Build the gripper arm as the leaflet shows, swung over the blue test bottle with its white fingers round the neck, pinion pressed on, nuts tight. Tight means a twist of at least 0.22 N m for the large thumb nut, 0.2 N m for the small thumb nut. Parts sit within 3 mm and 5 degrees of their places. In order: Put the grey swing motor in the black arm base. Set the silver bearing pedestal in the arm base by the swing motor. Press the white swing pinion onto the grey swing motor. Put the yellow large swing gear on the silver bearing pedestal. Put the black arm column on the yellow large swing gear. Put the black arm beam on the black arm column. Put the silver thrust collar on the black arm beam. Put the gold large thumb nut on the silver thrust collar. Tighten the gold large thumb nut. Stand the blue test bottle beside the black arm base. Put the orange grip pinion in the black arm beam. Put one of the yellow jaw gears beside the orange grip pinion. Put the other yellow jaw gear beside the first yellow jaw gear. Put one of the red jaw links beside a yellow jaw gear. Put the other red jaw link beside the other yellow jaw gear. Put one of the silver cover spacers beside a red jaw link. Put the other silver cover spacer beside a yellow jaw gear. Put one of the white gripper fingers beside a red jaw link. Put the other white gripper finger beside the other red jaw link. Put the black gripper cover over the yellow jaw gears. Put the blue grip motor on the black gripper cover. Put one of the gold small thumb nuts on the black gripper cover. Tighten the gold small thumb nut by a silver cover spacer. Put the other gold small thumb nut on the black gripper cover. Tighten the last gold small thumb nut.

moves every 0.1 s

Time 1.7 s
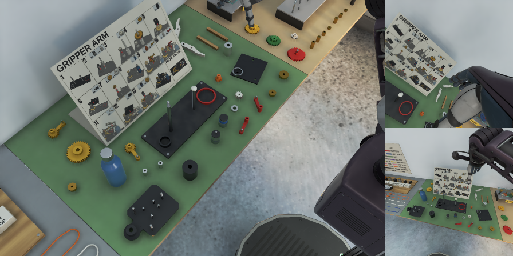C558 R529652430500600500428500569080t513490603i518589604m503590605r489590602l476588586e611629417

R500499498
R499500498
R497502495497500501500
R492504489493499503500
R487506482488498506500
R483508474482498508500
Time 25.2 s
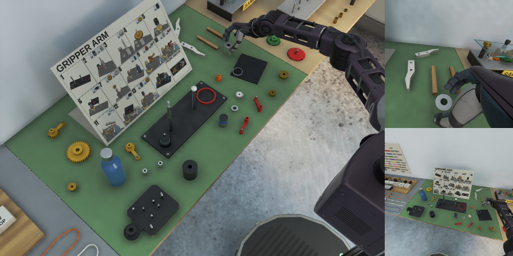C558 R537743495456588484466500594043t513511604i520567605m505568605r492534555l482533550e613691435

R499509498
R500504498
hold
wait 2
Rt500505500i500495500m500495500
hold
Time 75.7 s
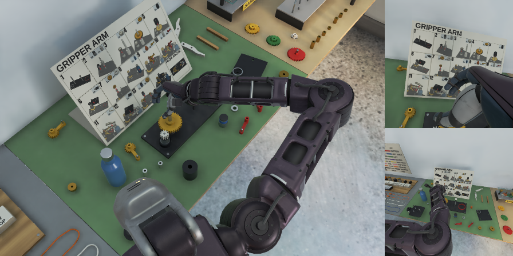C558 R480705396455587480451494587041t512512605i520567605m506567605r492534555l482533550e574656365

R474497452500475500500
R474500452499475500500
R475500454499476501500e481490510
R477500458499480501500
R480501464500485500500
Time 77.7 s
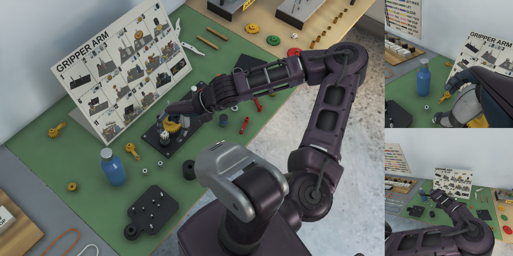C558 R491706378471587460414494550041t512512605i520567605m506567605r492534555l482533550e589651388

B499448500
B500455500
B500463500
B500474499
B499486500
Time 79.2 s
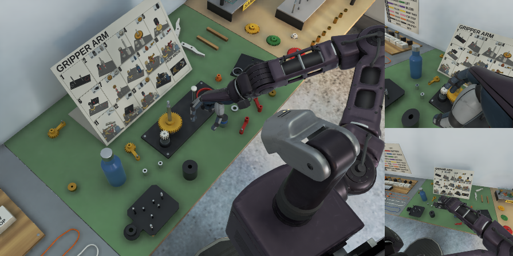C558 R510709387473588461412494547051t512508605i520572605m506572605r492534555l482533550e606653401

R487528480507489494500t500495500
R486531478509487494500
R486532477509486494500
R487530479508487495500
R489525481507490497500
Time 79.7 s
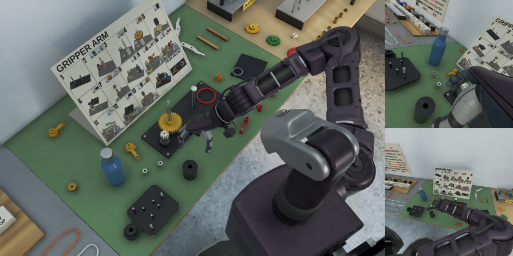C558 R504726377491595470403499525060t512503605i520575605m506576605r492534555l482533550e589659406

R492519485505494498500e479511503
R494515489503496499500e486509502
R497508494
R499502497501499500500
hold
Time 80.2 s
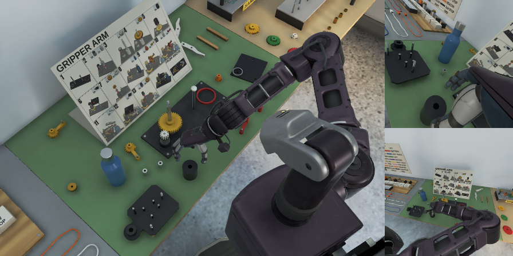C558 R502732372495597475402500518060t512503605i520575605m506576605r492534555l482533550e582664407

hold
R499508497
R498517495
R499520496
R499518497
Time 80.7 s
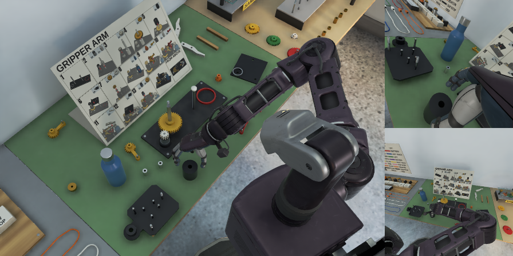C558 R501738371495597475402500518060t512503605i520575605m506576605r492534555l482533550e581669407

R500515498
R500510499
R500505499
hold
R499500499
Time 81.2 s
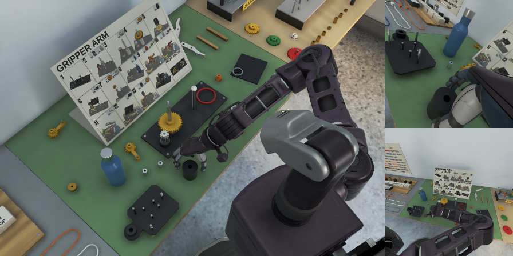C558 R501743371495597475402500518060t512503605i520575605m506576605r492534555l482533550e581674407

hold
Rt500504500i500495500m499495500
hold
Rt500504500i500495500m500495500
Rt500504500i500495500m500495500
Ri500495500m500495500
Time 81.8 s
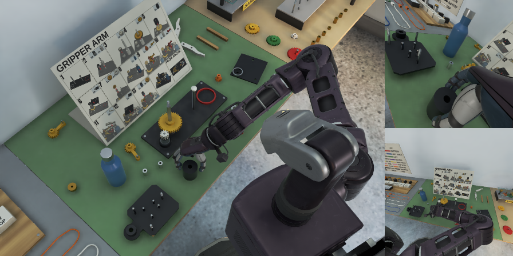C558 R501743371495597475402500518049t512507605i520569605m505570605r492534555l482533550e581674407

Rt500504500i500495500m500495500
Rt500504500i500495500m500495500
Rt500504500i500495500m500495500
Rt500499500i501500500m500498500
Rt501508499i500497499m500497499
Rt501517498i499494499m500494498r500500498l500500498
Rt502523495i499490498m500491497
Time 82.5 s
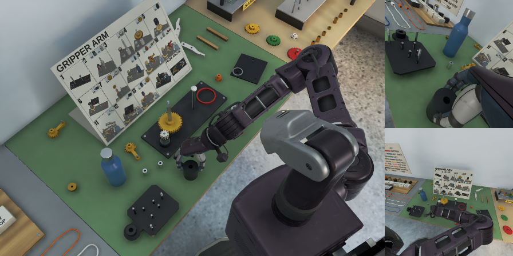C558 R501743371495597475402500518039t513512605i520564605m505564605r492534554l482533549e581674407

Rt501521496r500500497l501500498
Rt501522495i499488498m500488497l501500498
Rt501521496r500500498
Rr500500498l500500498
Rr500500498l500500498
R500498499
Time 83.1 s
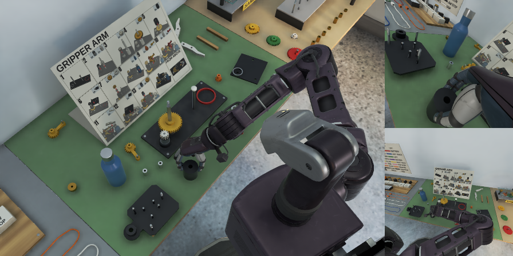C558 R501743371495597475402500518038t512512605i520563605m505564605r492534551l483533546e581674407

R500487499r499500498l500500498
R499474500
R499463500
R500455499t502522495r500501499l500501499e502460499
R500450498e503453497
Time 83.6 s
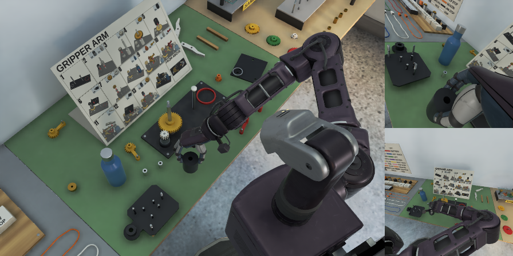C558 R501728371495597475402499518038t512512605i520563605m505564605r491534548l482533544e582661407

R499448498e505451494
R498446500500497500500
R497448503500494499500r500501499l500501499
R493453514500492499500
R487461526500490500500
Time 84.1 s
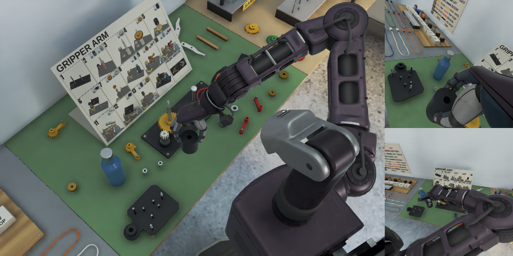C558 R500701374498597475401500511038t513512604i520563605m505564605r492535547l482535543e585637402

R482474537499489501500
R479488544499488500500
R479497546500488500500
R479500545500489500500
R481502539500491500500
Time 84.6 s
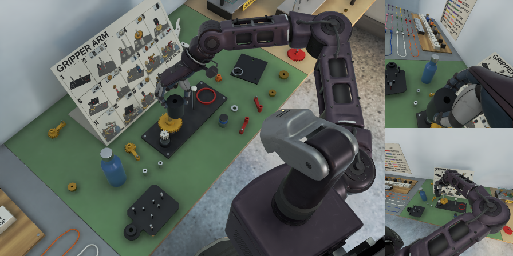C558 R490694397503596474401500490038t513512604i520563605m505564605r492535547l482535542e578648405

R484504533501494500500
R489508522501497500500
R494511512501498500500e490507500
R498508505e496503500
hold
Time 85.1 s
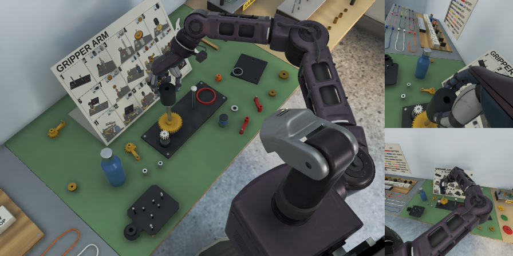C558 R485698408505596474402500483038t513512604i520563605m505564605r492535547l482535542e569654406

hold
hold
R500500498501500501500
R500502498
R500502498
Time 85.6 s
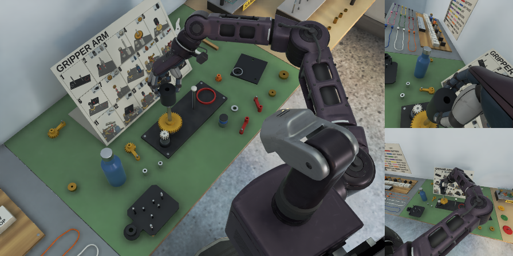C558 R485699408504597475401499483038t513512604i520563605m505564605r492535547l482535542e570655406

R500502498
R500503498
R500504498
R500504499501500500500
R499504499
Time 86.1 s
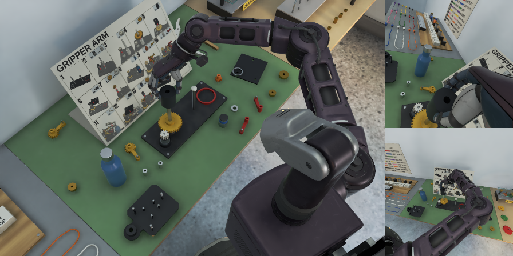C558 R485701408504597475401499483038t513512604i520563605m505564605r492535547l482535542e570656406

R499504499
R499503499
R500503499
R500504498
R500504498
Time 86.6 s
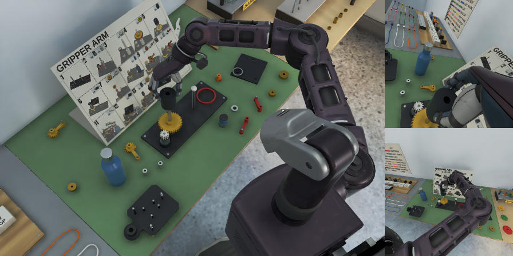C558 R485704408504597475401499483038t513512604i520563605m505564605r492535547l482535542e570657407

R500504499
R500504499
R500503499
hold
R499500498
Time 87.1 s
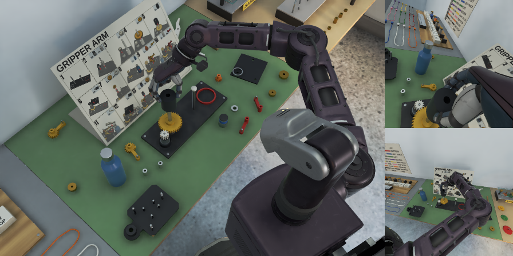C558 R485705408504597475401499483038t513512604i520563605m505564605r492535547l482535542e570658407

hold
hold
R500504499
R500509499
R500513499
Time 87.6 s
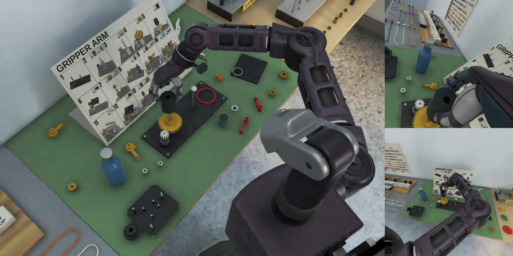C558 R485708408504597475401499483038t512512604i520563605m505564605r492535547l482535542e570659407

R500516499e500506500
R500518499e499506500
R500520499
R500520499
R500518499
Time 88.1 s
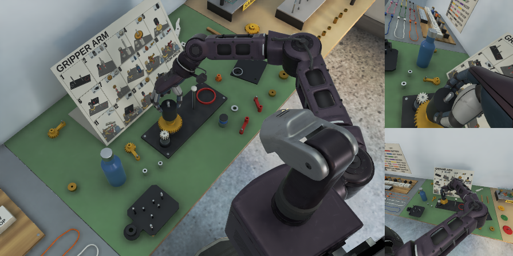C558 R485719408504597475401499483038t513512604i520563605m505564605r492535547l482535542e569664407

R500515498
R500512498
R500509499
R500506499
hold
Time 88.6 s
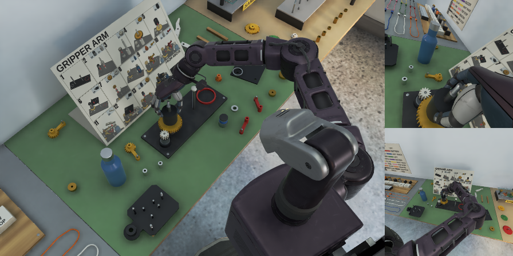C558 R485724408504597475401499483038t512512604i520563605m505564605r492535547l482535542e568668407

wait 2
Rt501511498i499494499m500494498
Rt500501500i500499500m500499500
Rt500498500i500502500m500502500
Rt500496500i500504500m500504500
Rt500491500i500511500m500510500r500500501l500500501
R500500499i500511500m500511500r500498503l500499502
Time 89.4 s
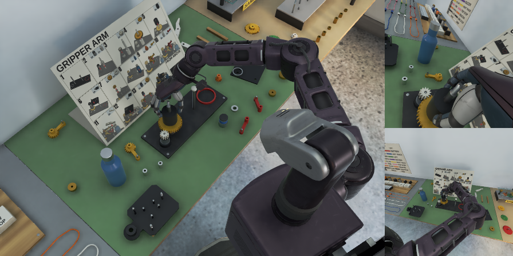C558 R485724408504597475401499483048t512507604i521568605m506569605r492535547l482535543e568668407

Rt500495500m500507500r500499505l501498505
Ri499502500l500499503
Rr500500502
Rr500500502l500500501
hold
Rr500500502
Rr500500502l500500501
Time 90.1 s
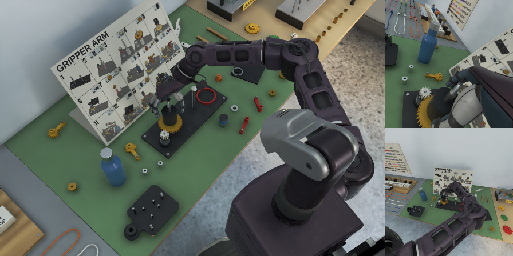C558 R485724408504597475401499483060t512502604i520575605m506576605r492534553l482533547e569668407

R500492499t501505500i500496500m500495500r500500502l501500503
R500479499
R498468493t500505500i500496500m500495500e502480500
R495464484501499500500t500505500i500496500m500495500e501473499
R491473471502497500500t500505500i500496500m500495500e498477498
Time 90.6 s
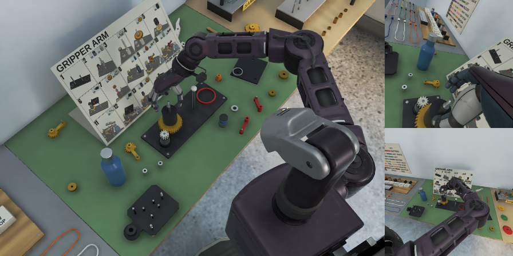C558 R485713405503597476402499482049t513508604i520571605m505570606r492534555l483533550e569661407

R488493457503495500500t500502500i500499500m500499500
R485508449504493501500t500509500i500496500m500496499r500500499l500500499
R485516446504492501500t500503500i500498500m500497499r500499500l500499500
R485518446504491501500t501510499i500494500m500494499r500500498l500500499e474494494
R485518447505491502500t500497500i501500500m500501500r500500501l500500501
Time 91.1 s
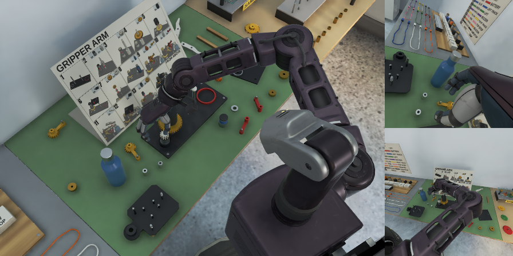C558 R477716380505599484405500470036t513516604i520566606m505564605r492534555l482533550e560656405

R485518448505491502500i500501500
R485519447505491502500r500500501
R486519447505491502500
R486518447505491502500e461502481
R486518448504491503500e464510481
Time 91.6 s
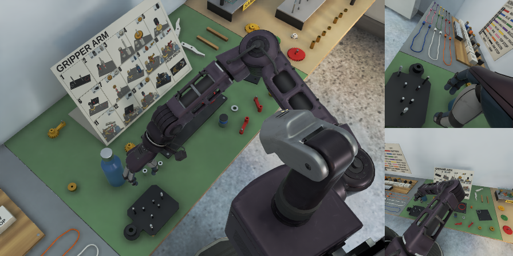C558 R469726352504600494411501454041t513512604i520566605m505566605r492534556l482533551e540654397

R486518448503492503500e465520480
R487517452503493502500e471532482
R488515458503495502500
R490512466502497502500e485536487
R493508473501497501500e491535490
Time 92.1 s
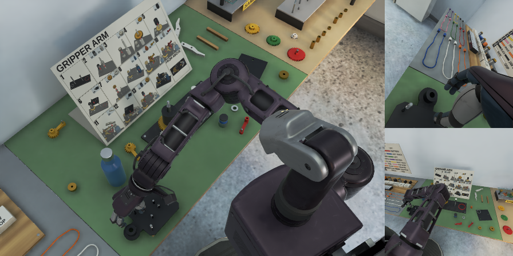C558 R462735329501600499417500444041t513512604i520567605m505566605r492534556l482533551e525668387

R496505483501498501500e496526493
R498502493e498511496
Re499502499
hold
hold
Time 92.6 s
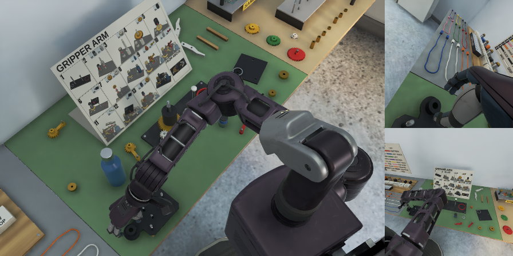C558 R461736325500600500418500443041t513512604i520567605m505566605r492534556l482533551e524674386

R500508499e503513500
R500517499e504525498
R500520500e506531497
R500518500e507529497
R500514500e506522497
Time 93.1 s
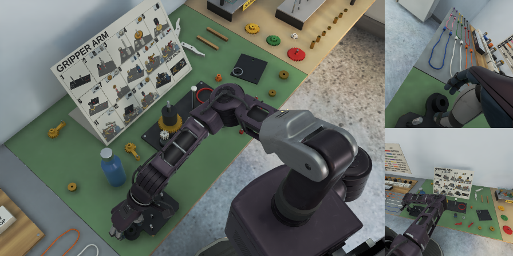C558 R461744325500600500418500443041t513512604i520567605m505566605r492534556l482533551e526686385

R500510500e504516497
R500506499e502507499
Re500503499
R500500499
hold
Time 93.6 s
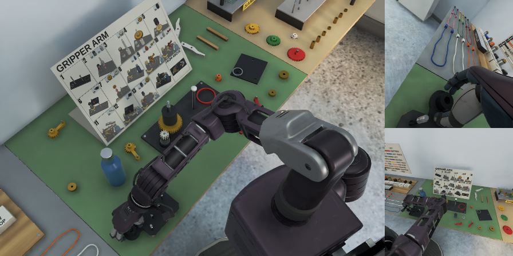C558 R461747325500600500418500443041t513512604i520567605m505566605r492534556l482533551e527690384

Rt500506500i500495500m500496501
hold
Ri500495500m500495500
Rt500505500i500494500m500494500
Rt500504500i500494500m500494500
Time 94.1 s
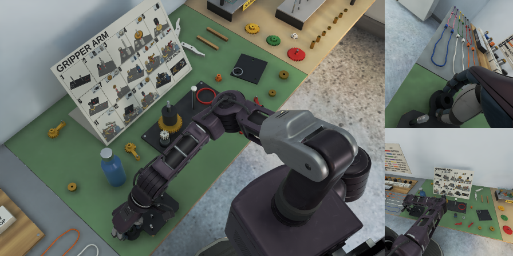C558 R461747325500600500418500443027t513519605i520559606m505559605r492534556l482533551e527690384

Rt500504500i500494500m500495500
Rt500504500i500494500m500494500
Rt500499500i500499500m500494500
Rt500505499i500497499m500497499l500500499
Rt501516496i499493498m500495497r500500498l500500498
Rt502524493i499490497m499492496
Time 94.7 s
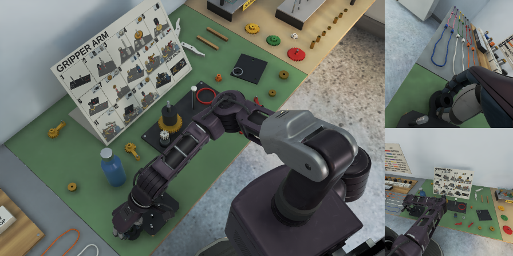C558 R461747325500600500418500443021t513521605i520555606m506555605r492534555l482533549e527690384

Rt502518495i499492498m499493497r500500497l501500498
Rt502518495i499490497m499491497l501500498
Ri498490497r500500498
Rt502519494m500491496r500500498l500500498
Ri498489497r500500498l500500498
Rt502520494r500500498
Rm500491496r500500498l500500498
R500499500t502521493i498489496m500490496r500500498
R500498500l500501498e502506499
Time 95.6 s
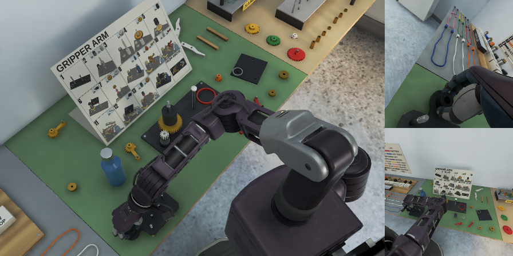C558 R461746325500600500418500443020t513522605i520554605m505554605r492534549l482533544e527690384

Rt502522493i498488496r500501499e503508499
R501497499t502523492
R501496499e502505499
R500493499r499501499l500501499e503507499
R500483500t502524492m500489496e503507499
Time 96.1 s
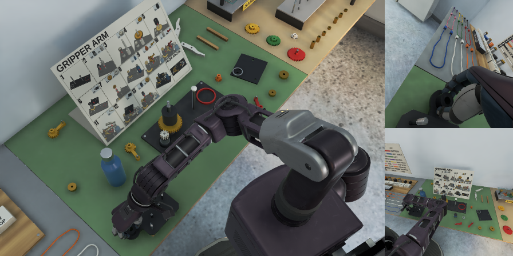C558 R461744325500600500418500443020t513522605i520554605m505554605r492535548l482535543e529694383

R500471500t503524491e502503500
R500459500t503525491i498487496r500501499e497491502
R500451499e492473506
R500446499e490460508
R500444500e491447509
